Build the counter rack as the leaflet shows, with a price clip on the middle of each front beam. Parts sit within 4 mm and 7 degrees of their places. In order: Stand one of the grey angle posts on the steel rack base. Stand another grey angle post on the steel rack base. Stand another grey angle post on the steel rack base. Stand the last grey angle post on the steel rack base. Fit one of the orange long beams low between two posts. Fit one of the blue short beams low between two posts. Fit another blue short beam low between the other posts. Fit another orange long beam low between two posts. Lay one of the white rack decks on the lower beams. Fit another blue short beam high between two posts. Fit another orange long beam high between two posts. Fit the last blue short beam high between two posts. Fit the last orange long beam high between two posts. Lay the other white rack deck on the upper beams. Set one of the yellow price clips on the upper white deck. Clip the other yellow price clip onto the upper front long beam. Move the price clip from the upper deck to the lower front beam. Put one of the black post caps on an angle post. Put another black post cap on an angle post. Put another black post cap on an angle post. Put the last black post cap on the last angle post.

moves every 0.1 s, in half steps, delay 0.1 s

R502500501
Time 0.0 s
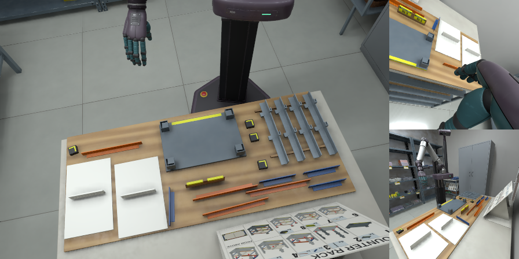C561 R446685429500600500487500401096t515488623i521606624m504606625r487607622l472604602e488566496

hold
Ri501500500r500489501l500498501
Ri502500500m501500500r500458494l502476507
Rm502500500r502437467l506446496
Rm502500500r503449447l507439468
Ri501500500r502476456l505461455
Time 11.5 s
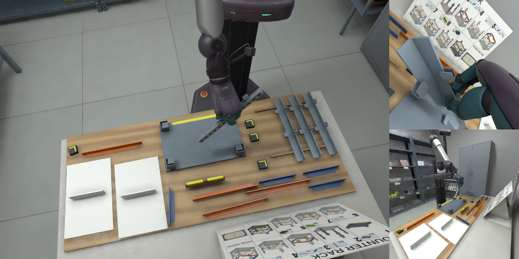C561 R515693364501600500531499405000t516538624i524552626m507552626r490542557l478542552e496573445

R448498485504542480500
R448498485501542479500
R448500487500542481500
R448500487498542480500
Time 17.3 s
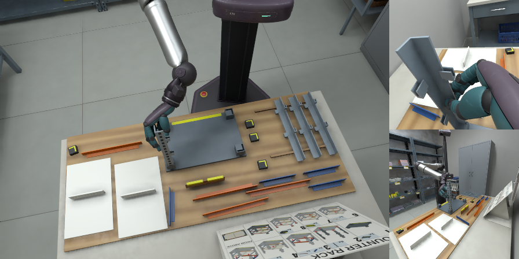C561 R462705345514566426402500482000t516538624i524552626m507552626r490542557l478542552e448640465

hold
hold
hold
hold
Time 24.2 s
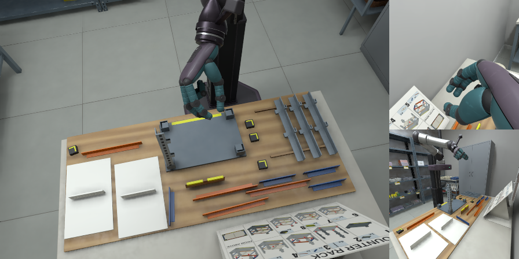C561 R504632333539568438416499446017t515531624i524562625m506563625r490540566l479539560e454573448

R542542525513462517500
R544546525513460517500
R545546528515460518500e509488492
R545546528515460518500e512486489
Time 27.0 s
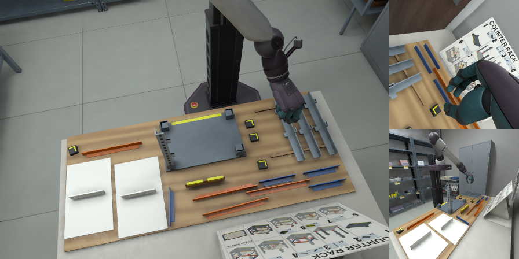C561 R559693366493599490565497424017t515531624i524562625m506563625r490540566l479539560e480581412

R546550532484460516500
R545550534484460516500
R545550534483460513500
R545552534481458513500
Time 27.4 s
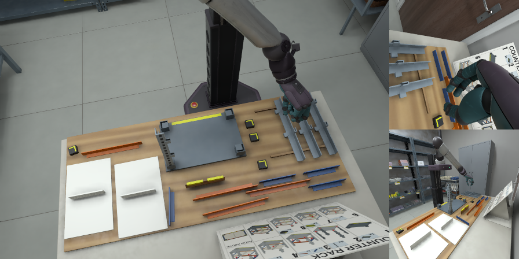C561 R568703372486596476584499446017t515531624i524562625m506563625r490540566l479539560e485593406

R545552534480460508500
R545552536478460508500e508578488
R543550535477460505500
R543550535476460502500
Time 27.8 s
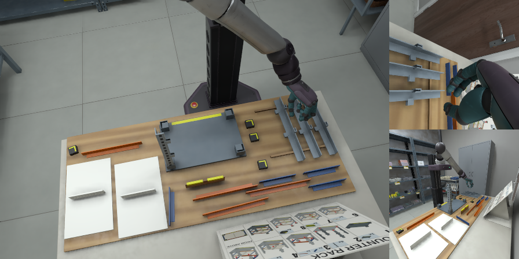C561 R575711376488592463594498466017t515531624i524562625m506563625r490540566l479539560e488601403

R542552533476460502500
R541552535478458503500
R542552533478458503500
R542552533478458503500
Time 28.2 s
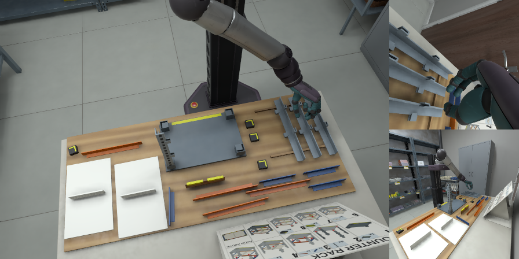C561 R583720381497586449599497490017t515531624i524562625m506563625r490540566l479539560e489615403

R540552532478460503500
R536546531480464502500e511564510
R530538525483470501500
R520524517489480501500
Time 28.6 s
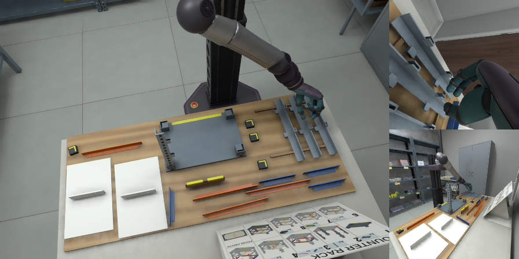C561 R591729386510578439599500516017t515531624i524562625m506563625r490540566l479539560e493629404

hold
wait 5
R497498501
hold
hold
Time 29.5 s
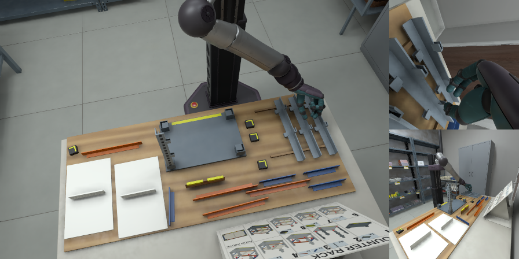C561 R592731387513577437598500520017t515531624i524562625m506563625r490540566l479539560e493630404

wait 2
Re508494494
R499500502e519484487
R499502502e525478483
R499520502e522500491
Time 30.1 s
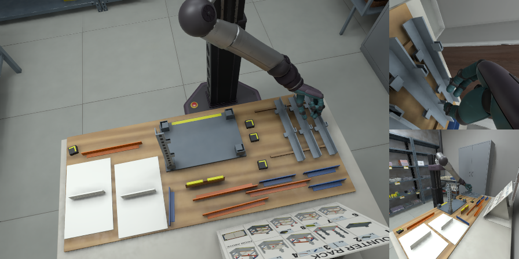C561 R592731387513577437598500520017t515531624i524562625m506563625r490540566l479539560e494629403

R497540501
R497552501498502499500
R497552501
R497536501
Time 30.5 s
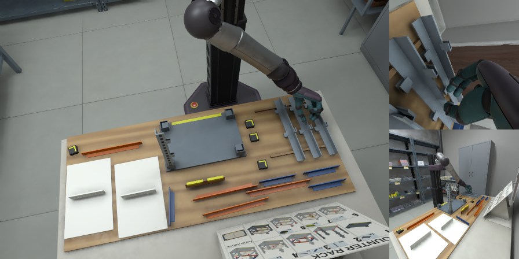C561 R592736387513577437598500520017t515531624i524562625m506563625r490540566l479539560e497632403

hold
hold
hold
Rt500505500i500495500m500495500
hold
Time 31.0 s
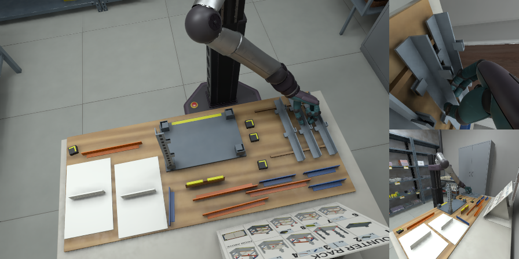C561 R592741387513576437598500520017t515531624i524562625m506563625r490540566l479539560e497636404

Rt500505500i500494500m500495500
Rt500505500i500494500m500495500
Rt500504500i500494500m500495500
Rt500504500i500494500m500495500
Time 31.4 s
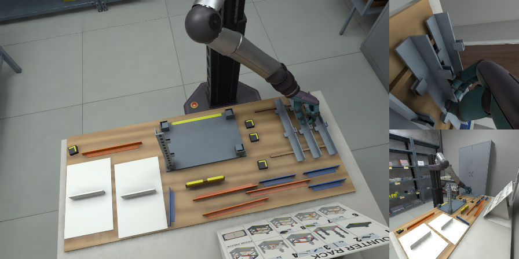C561 R592741387513576437598500520005t515537624i524556626m506557625r490540566l479539560e497636404

R499498502t500503500i500498500m500495500
R499480502t501505498i499497498m500498498
R499460502t501509496i498495497m500497497r500500497l500500497
R499446502t501510496i499498498m500499498l501500497
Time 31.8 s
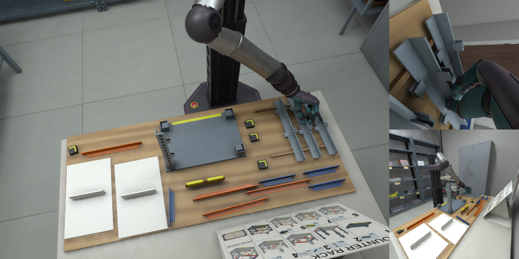C561 R592739387512576437598500519000t515537625i523551626m506553625r490540566l479539560e497634403

R499446502i500500499m500498499r500500497e496450486
R499460502t502509497i500501499r500500497l501501498e496466492
R499478502l501500498
hold
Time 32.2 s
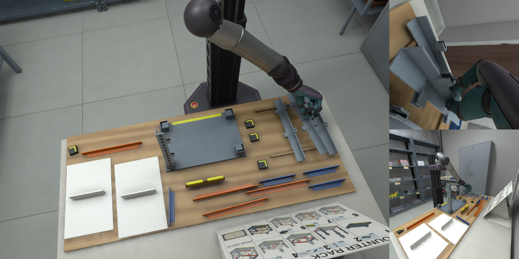C561 R592732387513576437598500520000t514538624i523550626m506554625r490540562l479539556e497628402

Ri500500499r500500497l500500498
hold
R495496503502498501500
R475476500507492504500i500500499r500501498l500501498
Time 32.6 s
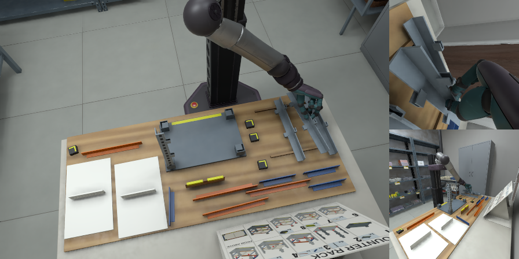C561 R592731387513576437598500520000t514538624i523550626m506554625r490540559l479540554e497627402

R446454499514484509500
R419430496521478513500
R402420497526474517500i500501499r499501499l500501499
R396414497530472518500
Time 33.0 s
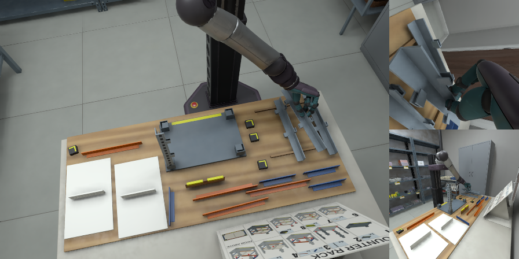C561 R582723387514582445596503529000t514538624i523550626m506554625r490541557l479541552e489610403

R396414497530470518500
R396412497530470518500e436408552
R396414495530470518500
R398416495532470519500
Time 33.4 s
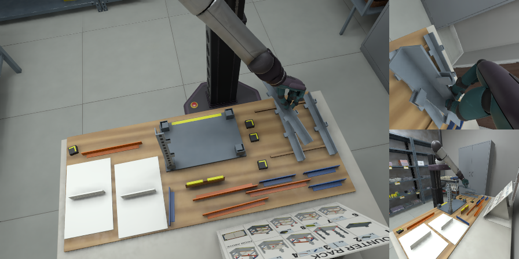C561 R567711387513591460590507544000t514538624i523550626m506554625r490542557l478542551e479596409

R398422495531470521500
R398432495528470522500
R398446495528470522500
R398462495526470523500
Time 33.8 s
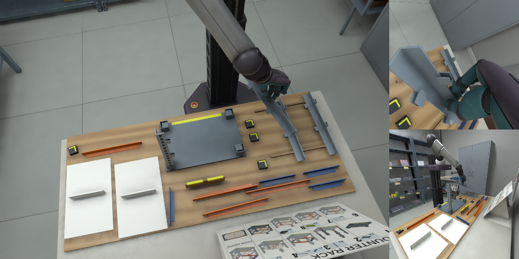C561 R549697387507597479579507560000t514538624i523550626m506554625r490542557l478542551e474584416

R398478495525470527500
R399490498522470528500
R399496498521470530500
R401498499520468530500
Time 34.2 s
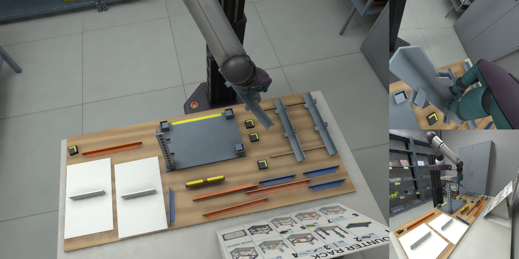C561 R530693387495600493566508575000t514538624i523550626m506554625r490542557l478542551e476579416

R401500499517468531500
R401500499516468533500
R401500500514470532500
R401500500514470534500
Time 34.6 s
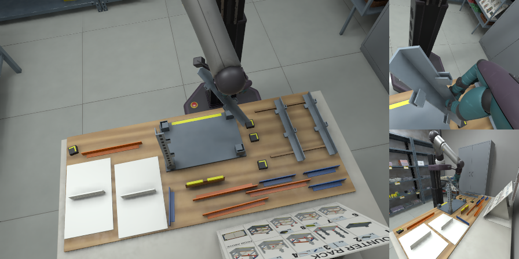C561 R512693387478597502549510586000t514538624i523550626m506554625r490542557l478542551e481578413

R401500500512470534500
R401502500509470535500e525504483
R403502501508468534500e522506484
R402502503507468536500e522504486
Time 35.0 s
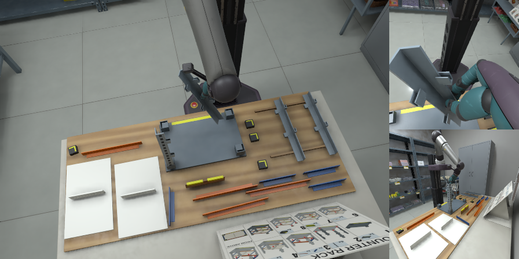C561 R494693387459591503531511594000t514538624i523550626m506554625r490542557l478542551e486578410

R402502503505468535500e522506484
R402502503502470537500e522506486
R402502503502470537500
R406504504501470534500
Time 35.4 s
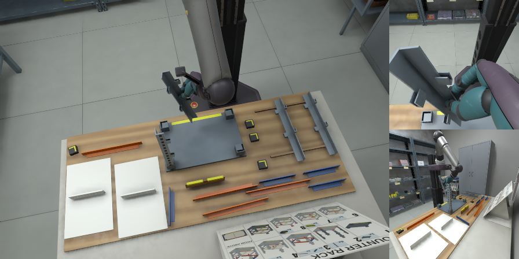C561 R476693386441581497511512599000t514538624i523550626m506554625r490542557l478542551e489579407

R412506504501472530500t503509497i501501499r500501500
R435522504499480523500
R461538504499488515500
R482536503499494508500
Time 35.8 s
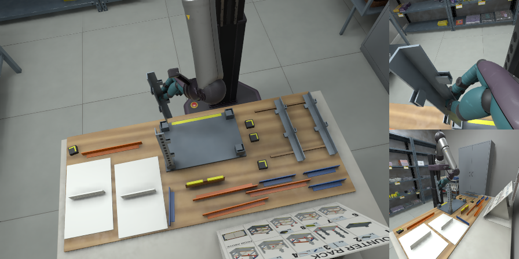C561 R459695386428568486492511599000t515538624i524550626m506554625r490542557l478542551e492583405

hold
hold
hold
hold
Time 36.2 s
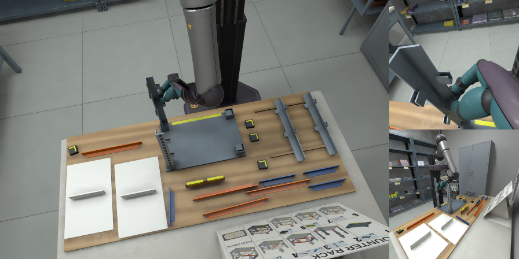C561 R458698386426566485490511599000t515538624i524550626m506554625r490542557l478542551e493585404

hold
hold
R503500503
hold
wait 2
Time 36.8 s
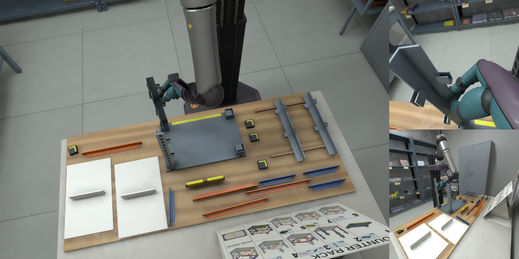C561 R458698387426566485490511599000t515538624i524550626m506554625r490542557l478542551e493585404

R500498500499502502500
R501498498498504506500
R501500498
R502502501
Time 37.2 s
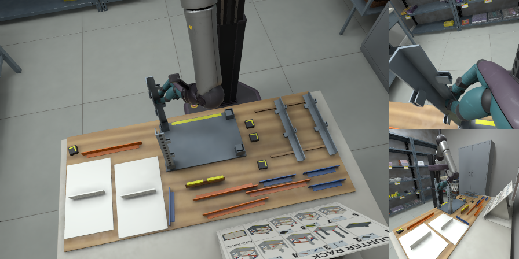C561 R458698386425564486491512599000t515538624i524550626m506554625r490542557l478542551e494586403

R501502504
hold
hold
hold
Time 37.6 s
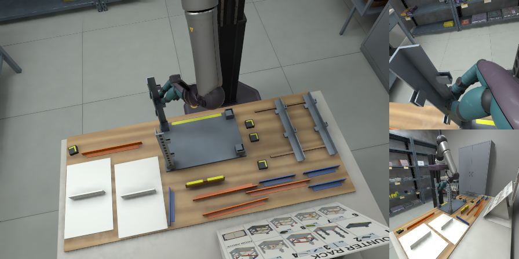C561 R458699386425564486492512599000t515538624i524550626m506554625r490542557l478542551e494586403

R499506502
R500512500e492516499
Re492516499
hold
R501500504
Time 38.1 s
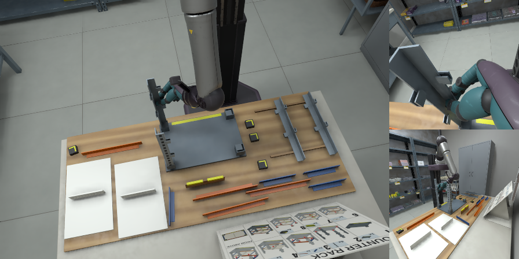C561 R458701386425564486492512599000t515538624i524550626m506554625r490542557l478542551e493588403

hold
hold
hold
hold
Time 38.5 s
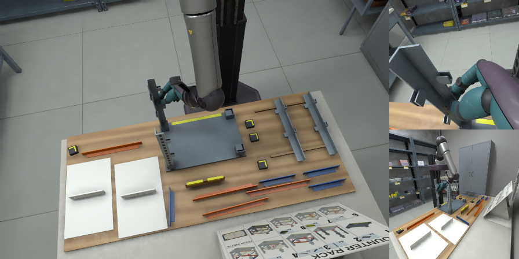C561 R458701386425564486492512599000t515538624i524550626m506554625r490542557l478542551e492589403

R501514503500502500500
R501528503
R501538503
R502534501
R501522503498500499500
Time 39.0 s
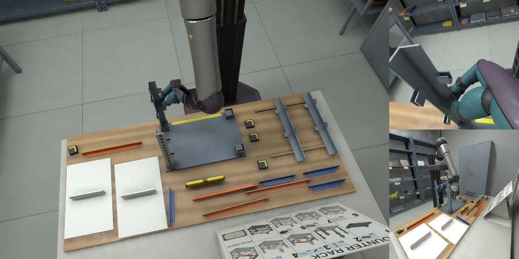C561 R458705386424564487492511599000t515538624i524550626m506554625r490542557l478542551e493592402

hold
hold
hold
hold
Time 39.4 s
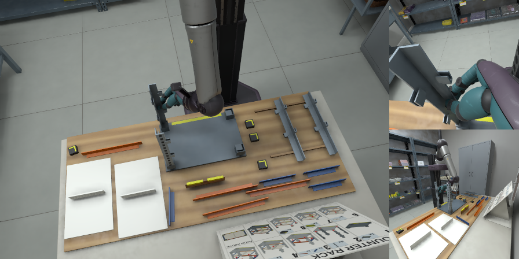C561 R458708386424564486492512599000t515538624i524550626m506554625r490542557l478542551e493595401

Rt502504499m500498499
R501500503t499500500m500499500
Rt500498500i500502501m500502500
Rt500496500i501506501m500505500
Rt501493500i500515501m500509500r500500502l500499501
Rt500493500i501516500m500507500r500499504l500498504
Rt500498500i500509499l500499503
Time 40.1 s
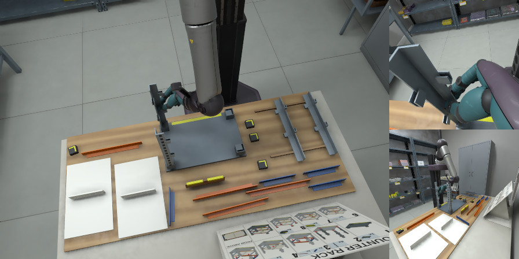C561 R458708386425564486492512599012t515532624i524558627m506560625r490542558l478541552e493595401

Ri500502499r500497504l501499506
R511488504r500498504
R535468508l501499504
R549442510r500500502
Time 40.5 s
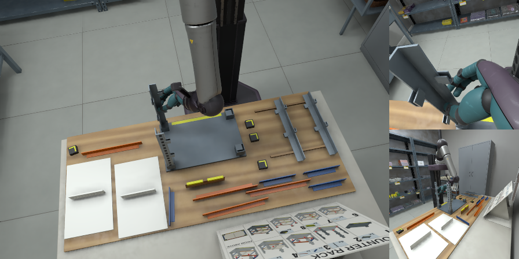C561 R459707386425564486492512599017t515531624i524563626m506562625r490539563l479539558e494593401

R547416511r500500502
R531396508i500499500e508414522
R515384505r500501501e500406532
R503378503r500501501e499404540
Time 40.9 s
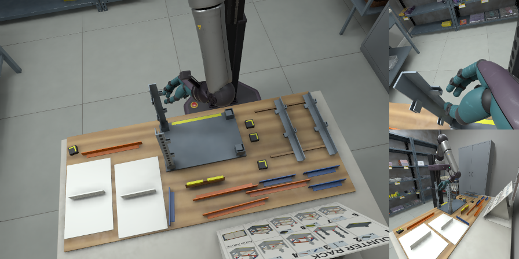C561 R466695388425564486492512599017t515531624i524563626m506562625r490539565l479539559e496582403

R499376502e502404543
R499384502e506414544
R499396502e508426540
R499424502e506448532
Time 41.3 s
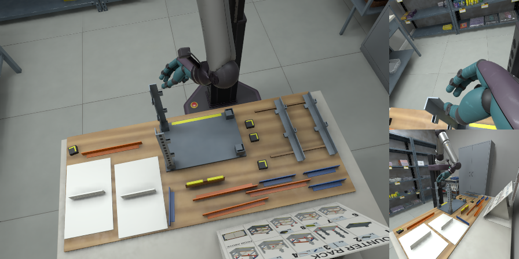C561 R466672388425564486492513599016t515531624i524562626m506562625r490540566l479539559e496562412

R499456502
hold
hold
hold
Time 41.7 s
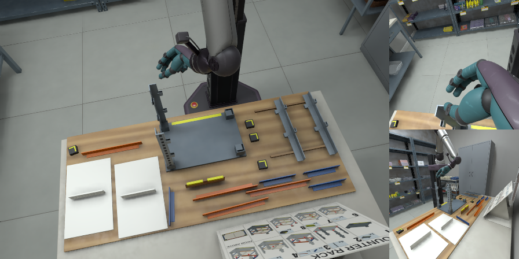C561 R466664388425564486492512599016t515531624i524562626m506562625r490540566l479539559e497558415

hold
B500493500
B500482500
B500468500
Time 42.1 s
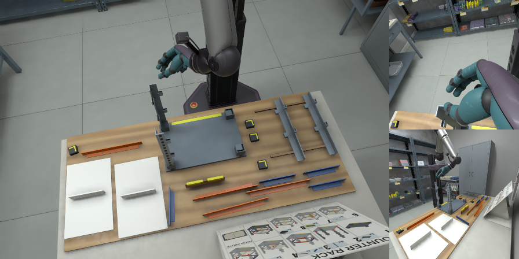C561 R466664388424564486492512599016t515531624i524562626m506562625r490540566l479539559e496558415

B501456500
B501447500
B501441499
B500438499
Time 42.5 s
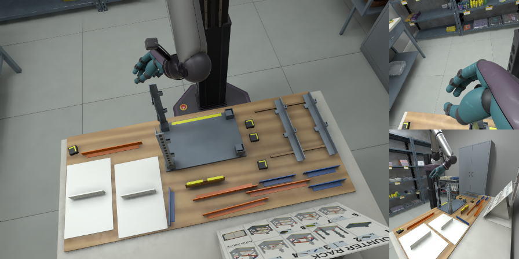C561 R442664382425564487493512599016t515531624i524562626m506562625r490540566l479539559e473558410

B501437500
B501440500
B501445500
B500454500
